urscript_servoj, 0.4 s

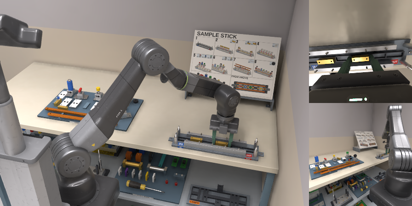R joints 47 53 64 0 63 -48, 426 -495 33, 0 0 -100, 0 -100 0, 55. Torso joints 466. Base. Camera -699 -518 933, 81 23 -54, 26 -96 -1
servoj([0.8288, 0.9227, 1.1175, 0.0043, 1.1008, -0.8295])
rq_move(127)
set_torso([0.466])
set_base([0.000, 0.000, 0.0000])

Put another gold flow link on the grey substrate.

servoj([0.8085, 0.8638, 1.1250, 0.0039, 1.1518, -0.8088])
set_base([0.000, 0.000, 0.0001])
